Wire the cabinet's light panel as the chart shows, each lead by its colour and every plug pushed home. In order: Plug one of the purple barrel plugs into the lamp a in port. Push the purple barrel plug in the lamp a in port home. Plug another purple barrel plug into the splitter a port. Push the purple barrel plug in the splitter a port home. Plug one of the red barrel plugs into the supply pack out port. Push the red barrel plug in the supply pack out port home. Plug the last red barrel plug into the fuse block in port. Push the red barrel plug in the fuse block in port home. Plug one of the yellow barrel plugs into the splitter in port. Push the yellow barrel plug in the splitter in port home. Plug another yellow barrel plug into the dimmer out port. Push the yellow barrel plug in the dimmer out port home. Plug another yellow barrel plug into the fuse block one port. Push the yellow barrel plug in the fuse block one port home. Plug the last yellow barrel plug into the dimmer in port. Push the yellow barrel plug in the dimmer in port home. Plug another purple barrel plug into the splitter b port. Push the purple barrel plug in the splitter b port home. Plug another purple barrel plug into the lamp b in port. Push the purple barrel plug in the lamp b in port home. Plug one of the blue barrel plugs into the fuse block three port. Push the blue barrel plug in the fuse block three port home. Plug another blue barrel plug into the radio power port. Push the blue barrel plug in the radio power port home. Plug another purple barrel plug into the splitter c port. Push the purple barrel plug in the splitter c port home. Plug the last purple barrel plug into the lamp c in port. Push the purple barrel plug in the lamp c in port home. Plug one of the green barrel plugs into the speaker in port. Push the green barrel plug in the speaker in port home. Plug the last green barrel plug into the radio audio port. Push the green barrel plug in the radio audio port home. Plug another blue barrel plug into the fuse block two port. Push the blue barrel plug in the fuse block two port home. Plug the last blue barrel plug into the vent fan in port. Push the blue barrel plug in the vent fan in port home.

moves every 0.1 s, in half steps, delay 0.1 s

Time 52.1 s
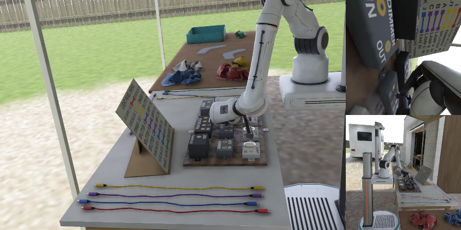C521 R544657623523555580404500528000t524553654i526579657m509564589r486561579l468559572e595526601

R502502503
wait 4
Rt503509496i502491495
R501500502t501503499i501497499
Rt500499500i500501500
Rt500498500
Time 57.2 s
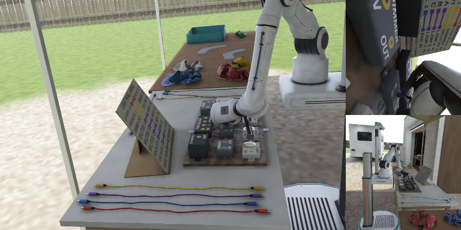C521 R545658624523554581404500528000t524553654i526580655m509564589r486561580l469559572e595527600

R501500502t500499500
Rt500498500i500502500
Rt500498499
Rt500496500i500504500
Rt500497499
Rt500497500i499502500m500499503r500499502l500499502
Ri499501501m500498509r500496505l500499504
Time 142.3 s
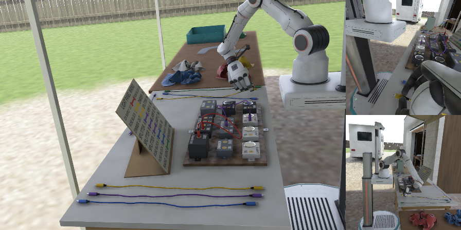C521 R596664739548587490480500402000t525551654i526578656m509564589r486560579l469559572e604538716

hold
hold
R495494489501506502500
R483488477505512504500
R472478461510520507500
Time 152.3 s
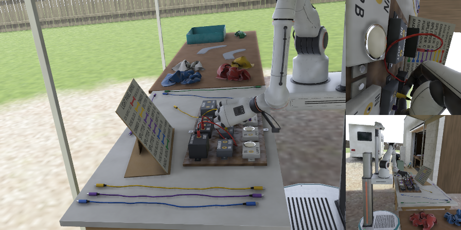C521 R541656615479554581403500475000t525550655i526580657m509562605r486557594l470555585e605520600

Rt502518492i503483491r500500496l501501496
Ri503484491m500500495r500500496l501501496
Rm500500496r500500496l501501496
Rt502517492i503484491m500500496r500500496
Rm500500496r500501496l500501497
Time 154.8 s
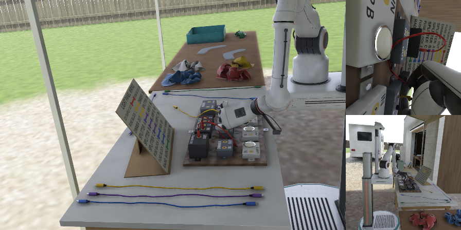C521 R541659615479554581403500475000t520553654i526578658m509564589r486561580l469559572e605521599

hold
R498500501
hold
hold
hold
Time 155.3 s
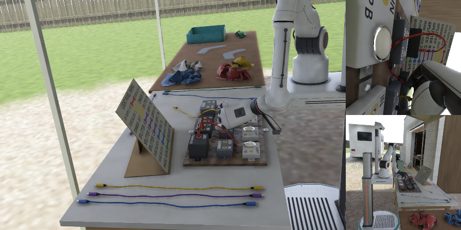C521 R541658614479554581403500475000t521553655i526578658m509564589r486561580l469559572e605521599

R498496501
R499492498t505517492i503484491
R502490493498500504500t504515492i503485491
R507492485496500508500t503514493i503486492
R510492483494500509500
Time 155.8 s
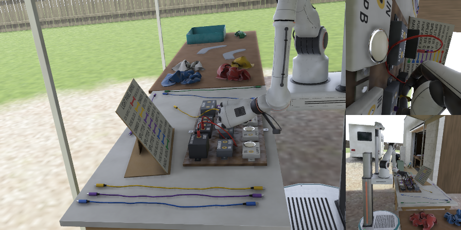C521 R541657613478555581403498475000t523553655i526578658m509564589r486561580l469559572e605520599

R510494483494502509500t503513494i503487493
R510494483494500509500
R508494484493500508500
R503498498i501488493
R497502510
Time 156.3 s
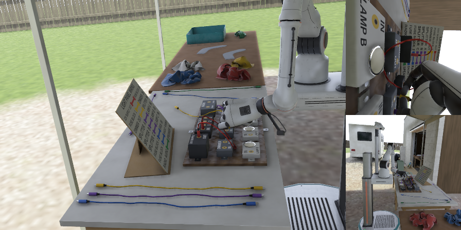C521 R543656608474558578404489476000t523553655i528578658m509564589r486561580l469559572e609520597

R492504516
R492502516t503512494
R495502516
R496502515
R497502510
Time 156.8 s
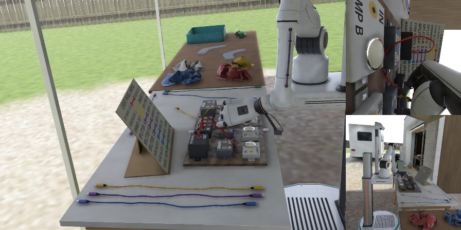C521 R541657611474558578403490476000t523553655i526578658m509564589r486561580l469559572e607520598

hold
hold
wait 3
R501498504
hold
R501500504
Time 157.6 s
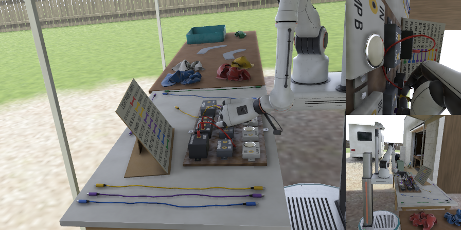C521 R541657612474557578404490476000t523553655i526578658m509564589r486561580l469559572e606521598

hold
hold
R501500502512500493500
R501502502523500488500
R500502500516500491500
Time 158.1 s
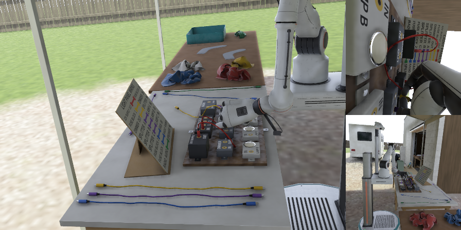C521 R541657613475555580403492475000t523553655i526578658m509564589r486561580l469559572e606521598

hold
R500502503
R500506503
R500506500
R500504500
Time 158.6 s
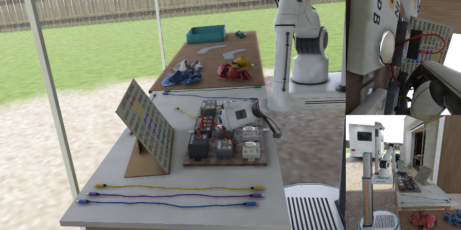C521 R541658613478550584403498475000t523553655i526578658m509564589r486561580l469559572e605523596

R501504502
hold
hold
R501504502
R501506502
hold
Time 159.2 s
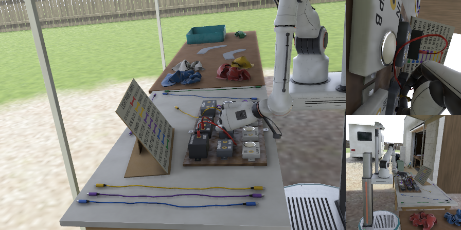C521 R541659613478550583403498475000t522553655i526578658m509564589r486561580l469559572e604524596

hold
hold
R501502502
R501500502t504514493i503486492l500500501
Rt503510495i502491494m500500503r500499502l501499502
Rt502501498i500501497m500498509r500498505l501497507
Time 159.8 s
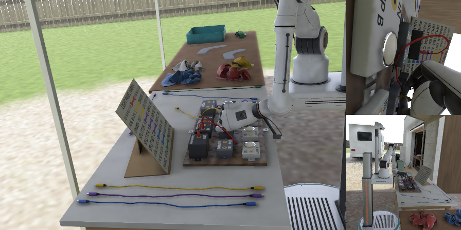C521 R541659613478550583403498475000t522553655i526578658m509564589r486561580l469559572e604524595

Rt502495500i499507499m500497510r500497511l501497510
Rt502494500i499508499m500499507r500498507l501498509
Rt501494501i499507501m500500503
Rt500497500i499505500m500500503r500500503l500500503
Rm500500503l500500502
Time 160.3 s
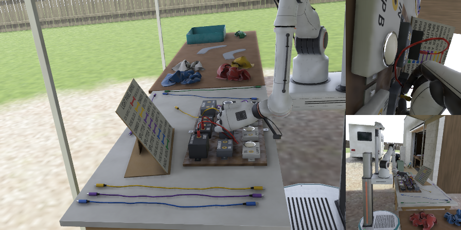C521 R541659613478550583403498475005t524548655i525586656m509562599r486557589l470556583e604524595

Rt500501500m500500503r500500503
R500494507t500501500i500500501m500500503r500500502
R500488510i500499500m500500503r500500502
R498486511i500498500
R497488510
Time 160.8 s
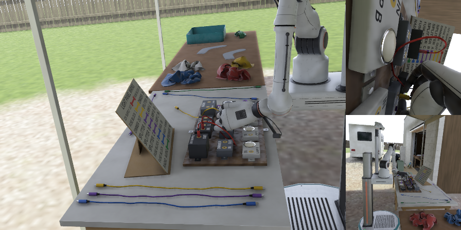C521 R541658614478550583403498475006t524548655i525588657m509561604r486557593l469556585e604523596

R500492507i500498500
hold
hold
Rt500502500i500497500
Rt500504500i501495500
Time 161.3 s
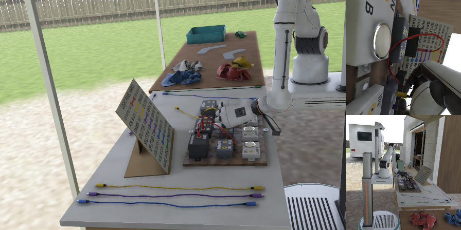C521 R541656615477550583403498475005t524548655i525586657m509561605r486557594l469556585e605522598

Ri501495500
Rt500504500i501495500
Rt500503500i500499500
Rt500502499i500496498r500500499l501500499
Rt502509495i502489494m500500496r500500496l501500497
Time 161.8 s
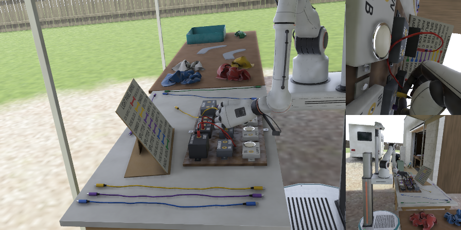C521 R541656615478550583403498475000t524552655i526582658m509562605r486557594l469556585e605522598

Rt502515492i503483491l501500496
Rt502517491i503482490m500500495r500500496
Rm500500495r500500496l501501496
Rr500500496
Rm500500496r500501496l501501497
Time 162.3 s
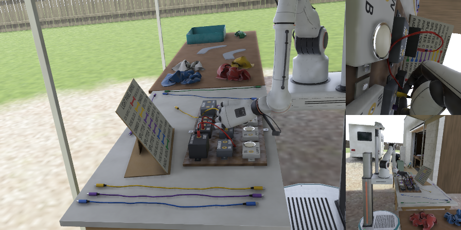C521 R541657615478550583403498475000t524553654i526580656m509562598r486557588l470556579e605522598

Rm500500496r500501496l500501497
hold
R502500503m500500496r499501496l500501497
R505502504m500501496l500501497
R505504504
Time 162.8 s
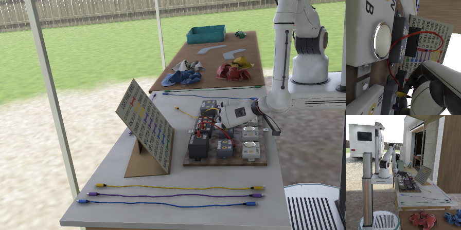C521 R541657615477550583403498475000t524553654i526580656m509562593r486558583l470558576e605522598

R505506504m500502498r500502498l500501498
R504510505
R505512506
R505514506m500500499r499502499
R505516506
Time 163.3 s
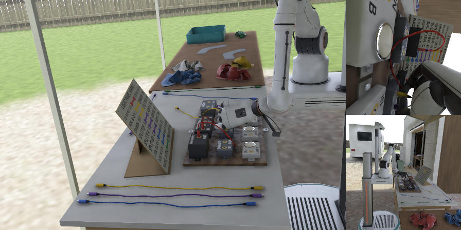C521 R541657615477551583403497475000t524554653i526580656m509564590r486560580l469559573e604523597

R504512505
hold
hold
hold
R501504504
R500500503t503515493i503483491
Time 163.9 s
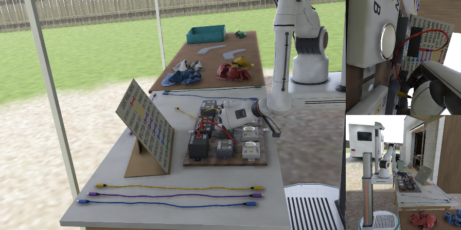C521 R541659615477551583403497475000t523554653i526580656m509564589r485561580l469559572e604523597

R500500503t502510495i502489494m500499504r500499502l501499502
R500500503t501500499i500499498m499499508r500497509l501498503
Rt500493501i499507500m499498515r500497507l501497510
Rt500493502i499508501r500498510
Rt500493502i499507502r500499507l501499506
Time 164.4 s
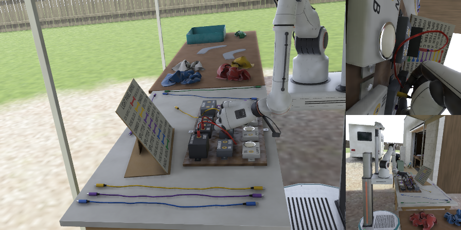C521 R541658615478551583403498475002t524550653i525584656m509561600r486558587l470556579e604523597

Rt500497501i499502501m500501503r500498504l501499503
Rr500500502
R500498500t500499500i500501500r500500501l500500502
R502492493496500498500i500502499l500500501
R507484485490500497500
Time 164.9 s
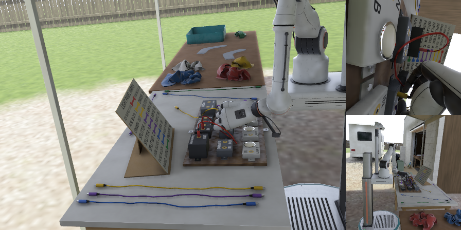C521 R541658615478551583403498475009t524544655i525589657m509562605r486557594l470555584e604523597

R510470476480500497500
R511458467473502497500i500499500
R511444465470506502500i500499500
R511434467469510508500
R508430474469514512500
